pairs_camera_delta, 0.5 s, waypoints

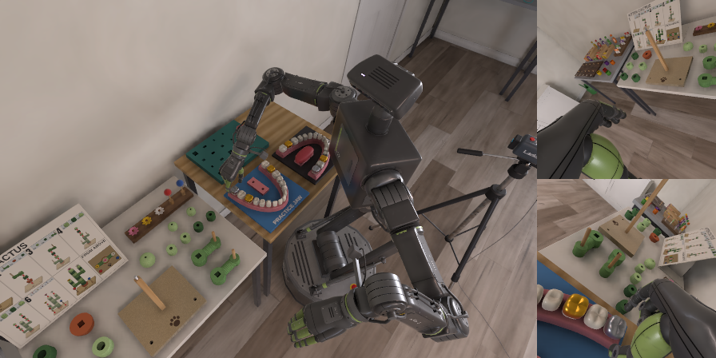R -138 27 1294, -1 62 79, -62 61 -48, 33, tips 15 14 125, 15 80 126, 7 44 66, -10 43 57, -21 40 52. L 112 336 747, -1 60 80, 98 -14 11, 96, tips 15 12 123, 21 -106 124, 4 -106 125, -13 -107 122, -28 -104 102. Base. Camera 1124, 1 -61 -80

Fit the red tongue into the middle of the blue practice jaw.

R: position x=+14 y=-146 z=+90 rotation rx=-0.2 ry=+0.9 rz=+1.3 grip=+10 thumb thumb_x=+0 thumb_y=-8 thumb_z=+0 index index_x=+0 index_y=+7 index_z=+0 middle middle_x=-1 middle_y=+0 middle_z=+9 ring ring_x=+0 ring_y=-2 ring_z=+9 little little_x=+0 little_y=-1 little_z=+6 | L: position x=+1 y=-1 z=+0 | base forward=+0 left=+0 turn_left=+0.0
